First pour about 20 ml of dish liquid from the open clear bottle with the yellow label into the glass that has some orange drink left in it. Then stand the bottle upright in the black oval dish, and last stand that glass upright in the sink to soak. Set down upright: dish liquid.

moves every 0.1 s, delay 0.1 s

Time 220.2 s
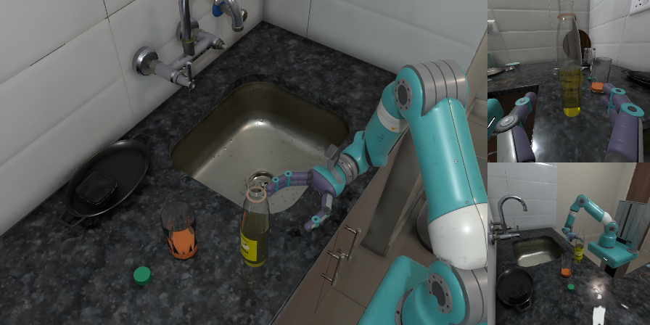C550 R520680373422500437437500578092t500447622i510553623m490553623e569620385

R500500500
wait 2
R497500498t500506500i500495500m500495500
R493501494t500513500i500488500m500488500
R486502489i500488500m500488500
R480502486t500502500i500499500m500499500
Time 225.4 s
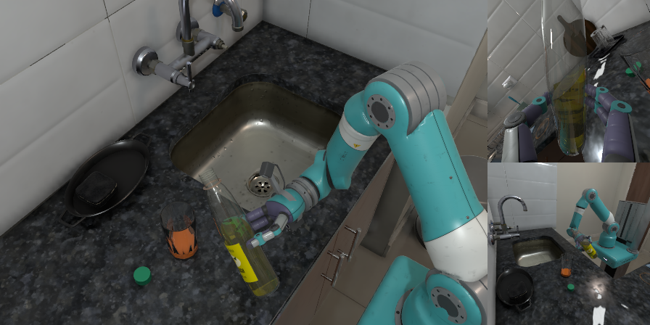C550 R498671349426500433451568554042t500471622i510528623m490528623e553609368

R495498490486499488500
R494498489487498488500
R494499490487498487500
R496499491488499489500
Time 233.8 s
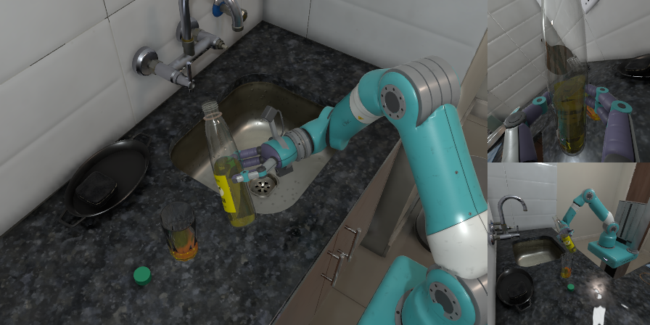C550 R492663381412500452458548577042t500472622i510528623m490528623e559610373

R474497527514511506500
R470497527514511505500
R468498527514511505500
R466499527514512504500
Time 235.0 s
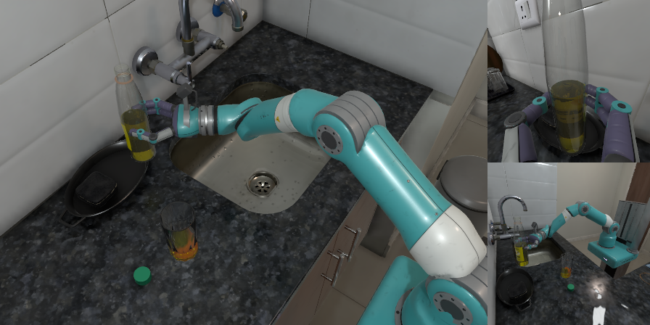C550 R442665414400500500500500600042t500471622i510528623m490528623e537630374

R475505507500507500500
R485503503499504500500
R493501501499502500500
hold
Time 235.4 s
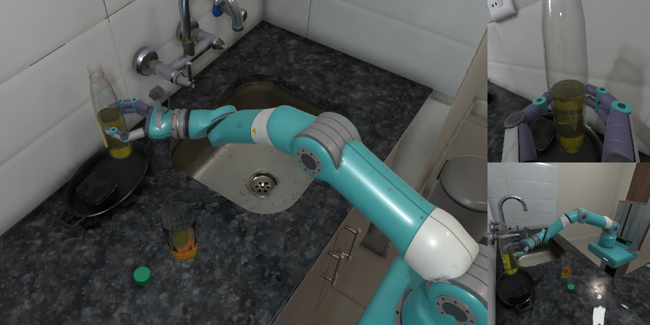C550 R431668418400500509509500600042t500471622i510528623m490528623e531638373

hold
hold
R500504500
R500509500
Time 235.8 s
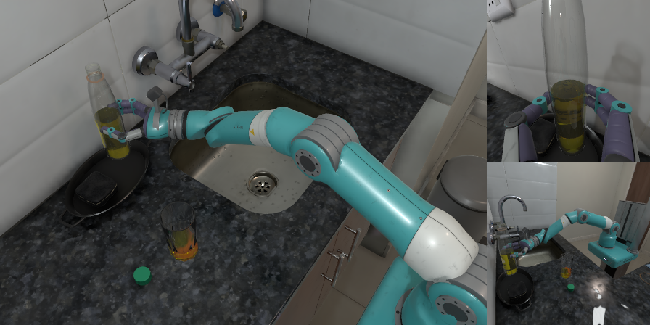C550 R430668418400500510510500600042t500471622i510528623m490528623e530639373

R500517500
R500522500
R500521500
R501516500
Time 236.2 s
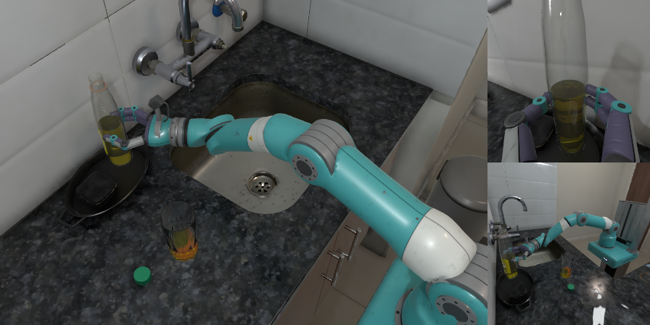C550 R430675418400500510510500600042t500471622i510528623m490528623e529644373

R501511500
R500508500
hold
hold
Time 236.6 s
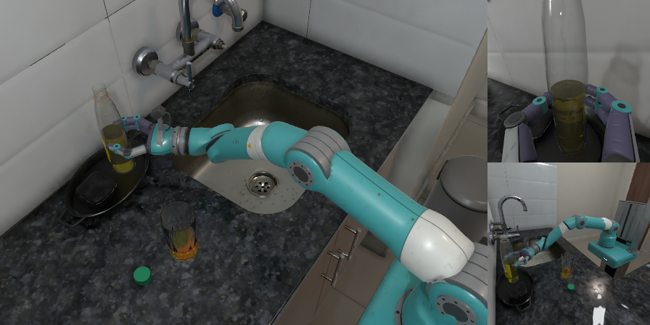C550 R430681418400500510510500600042t500471622i510528623m490528623e529648374

hold
R500502500t500518495i500485497m500485497
Rt500506499i500495499m500495499
Rt500499500i500501500m500501500
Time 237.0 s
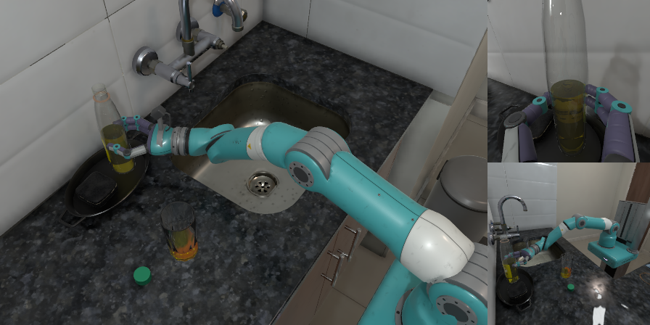C550 R430681418400500510510500600042t500471622i510528623m490528623e529648374

Rt500498500i500502500m500502500
Rt500497500i500503500m500503500
Rt500497500i500503500m500503500
Rt500492500i500508500m500508500
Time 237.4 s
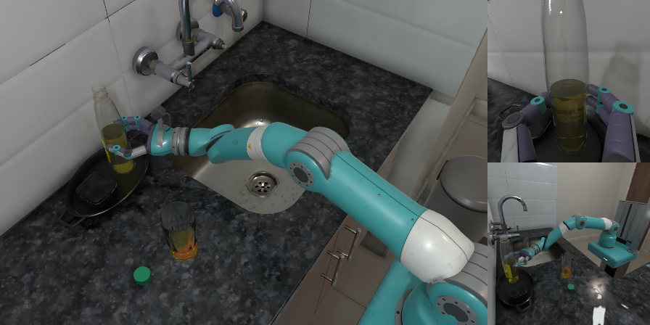C550 R430681418400500510510500600049t500468622i510531623m490531623e529648374

Rt500494500i500506500m500506500
hold
hold
hold
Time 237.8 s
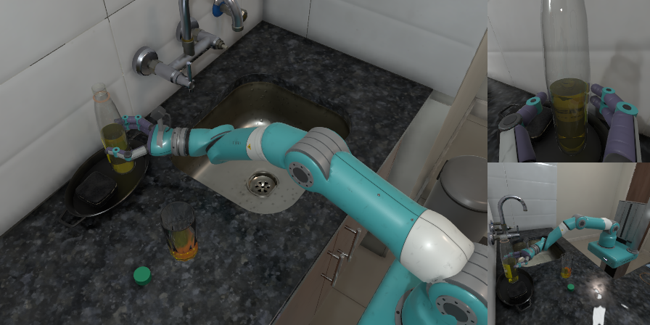C550 R430681418400500510510500600061t500462622i510537623m490537623e529648374

hold
R505499499t500492501i500508500m500508500
R511498498t500485501i500515500m500515500
R520495498t500486500
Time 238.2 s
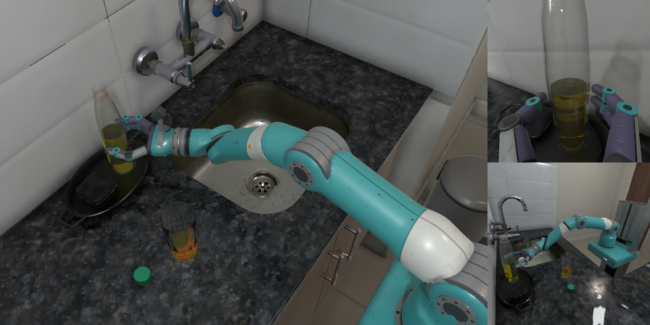C550 R431681418400500510510500600065t500460622i510539623m490539623e529647374

R528493496
R534487492500498496500
R536480488500495491500
R531476484499493487500
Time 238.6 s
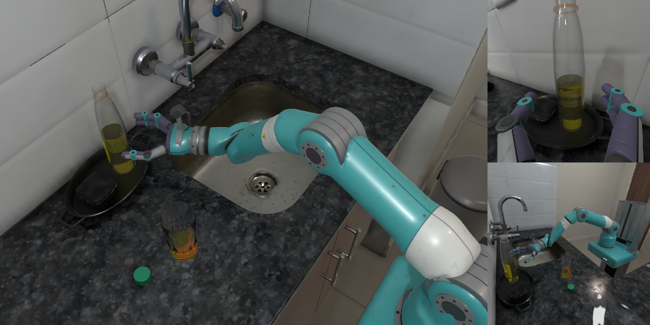C550 R442678416400502509509500600091t500447622i510552623m490552623e534634374

R525475482499492485500
R521474482500491484500
R520474482500491484500
R520476482501492483500
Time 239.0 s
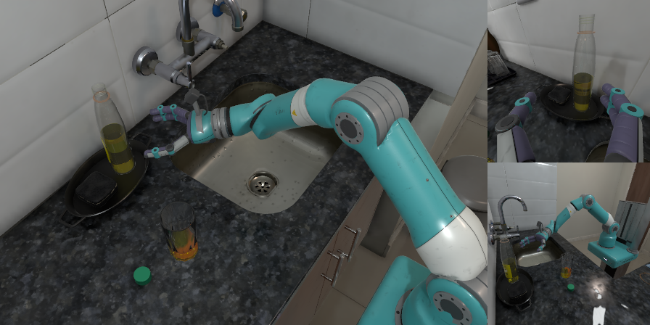C550 R454667408403523498498500600092t500446622i510552623m490552623e544616369

R520480480501492483500
R519484478502493483500
R517489476502494483500
R516493474502494483500
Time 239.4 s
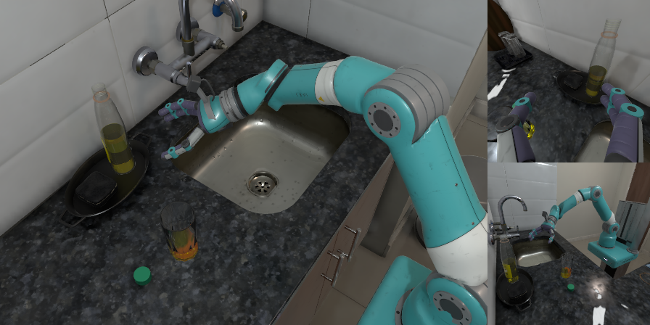C550 R463659399412545489487500599092t500446622i510552623m490552623e552604361

R515498472503494483500
R514503471503495483500
R513506469503495483500
R512508467504496483500
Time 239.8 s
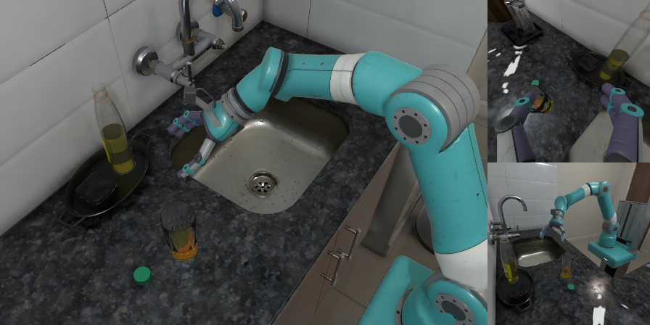C550 R470658387427566485480500598092t500446622i510552623m490552623e555598352

R512510468504496483500
R510509472503496485500
R508508478503497488500
R506505485502498492500
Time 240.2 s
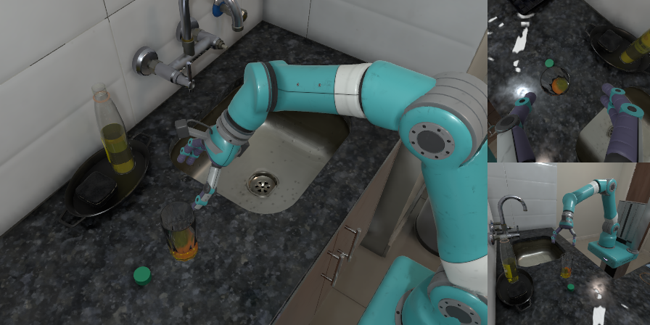C550 R476663373446583485474500597092t500446622i510552623m490552623e557595344

R504503490501499495500
hold
R500501499
hold
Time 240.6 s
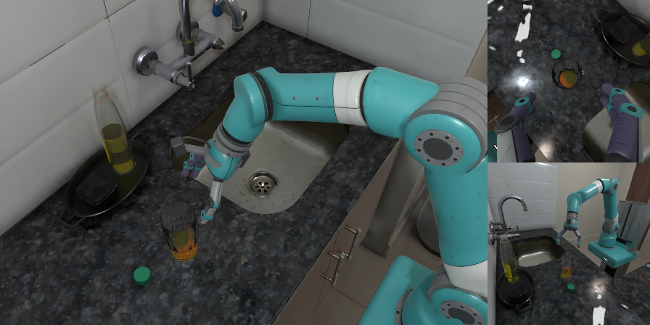C550 R478664368453587487472500596092t500446622i510552623m490552623e557594342

hold
hold
R498504499t500506500i500495500m500496500
R495509498
